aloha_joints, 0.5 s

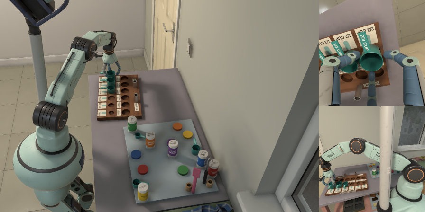R joints -63 59 56 -5 63 26, 290 600 78, 0 0 -100, 77 64 0, 62, tips 0 -39 147, 34 19 147, -34 20 147. Torso joints 308. Base. Camera 223 -1117 1344, 17 72 -67, 98 -19 4
[-1.107, 1.028, 0.973, -0.093, 1.101, 0.449, 0.44, 0.000, -0.039, 0.147, 0.034, 0.019, 0.147, -0.034, 0.020, 0.147, 0.308, 0.000, 0.000, 0.000]

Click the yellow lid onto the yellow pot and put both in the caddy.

[-1.004, 0.836, 1.188, -0.089, 1.063, 0.387, 0.46, 0.000, -0.041, 0.147, 0.035, 0.020, 0.147, -0.035, 0.021, 0.147, 0.308, 0.000, 0.000, 0.000]
